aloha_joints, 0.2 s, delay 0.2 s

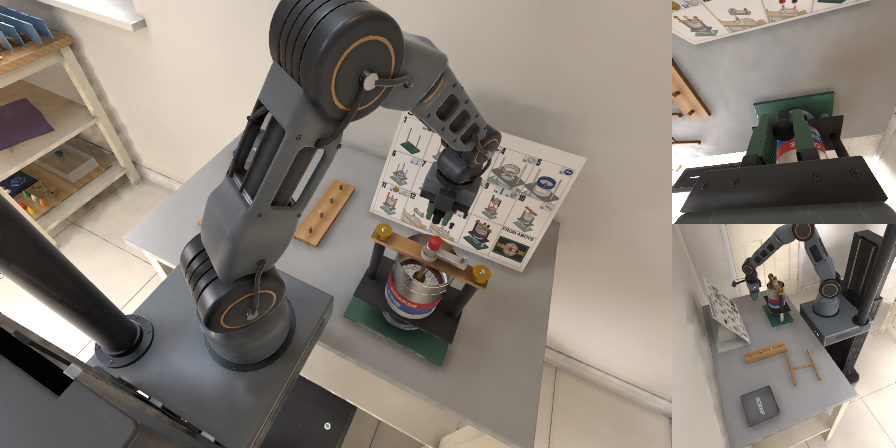R joints 31 22 110 0 47 -31, 425 -222 202, 1 -1 -100, 0 -100 1, 23. Torso joints 509. Base. Camera -100 -217 741, 57 25 -78, 45 -89 5
[0.545, 0.388, 1.920, -0.005, 0.824, -0.536, 0.24, 0.509, 0.000, 0.000, 0.000]

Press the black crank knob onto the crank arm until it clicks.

[0.674, 0.174, 1.953, -0.005, 1.012, -0.659, 0.00, 0.509, 0.000, 0.000, 0.000]
